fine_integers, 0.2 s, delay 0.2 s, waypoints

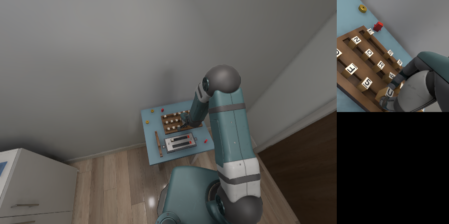R 483 198 65, -1 -8 -100, 87 49 -5, 4, tips 15 33 124, 17 60 126, 7 44 72. Base. Head 14 56. Camera 9 191 899, 54 14 -83, 25 -97 0
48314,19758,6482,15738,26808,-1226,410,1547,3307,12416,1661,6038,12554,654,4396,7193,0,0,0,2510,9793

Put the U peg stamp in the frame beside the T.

42498,21471,9266,15844,26830,-1264,0,1642,4984,11922,1833,4341,11951,656,4399,6743,0,0,0,2623,9797
